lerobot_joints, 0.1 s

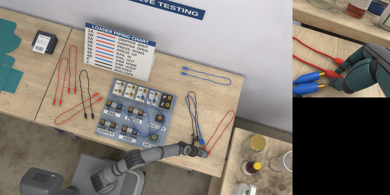R joints 45 40 -10 87 135 -19 -75, 395 -494 4, 40 -14 -91, -32 -95 0, 3, tips 13 27 104, 13 49 106, 5 37 61. Torso joints 496. Base. Camera 31 -221 1957, 28 7 -96, 29 -96 2
{"j1.pos": 44.6, "j2.pos": 40.2, "j3.pos": -10.1, "j4.pos": 87.1, "j5.pos": 135.3, "j6.pos": -19.4, "j7.pos": -74.9, "grip.pos": 4, "thumb_x.pos": 13.3, "thumb_y.pos": 27.0, "thumb_z.pos": 104.5, "index_x.pos": 13.2, "index_y.pos": 48.9, "index_z.pos": 105.7, "middle_x.pos": 5.3, "middle_y.pos": 37.0, "middle_z.pos": 60.5, "t1.pos": 495.8, "forward.pos": 0.0, "left.pos": 0.0, "turn_left.pos": 0.0}

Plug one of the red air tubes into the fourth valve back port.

{"j1.pos": 44.5, "j2.pos": 40.5, "j3.pos": -10.2, "j4.pos": 87.0, "j5.pos": 135.3, "j6.pos": -19.4, "j7.pos": -74.7, "grip.pos": 0, "thumb_x.pos": 13.3, "thumb_y.pos": 34.9, "thumb_z.pos": 101.8, "index_x.pos": 14.3, "index_y.pos": 40.8, "index_z.pos": 103.2, "middle_x.pos": 5.3, "middle_y.pos": 37.0, "middle_z.pos": 57.5, "t1.pos": 495.8, "forward.pos": -0.1, "left.pos": 0.0, "turn_left.pos": 0.0}
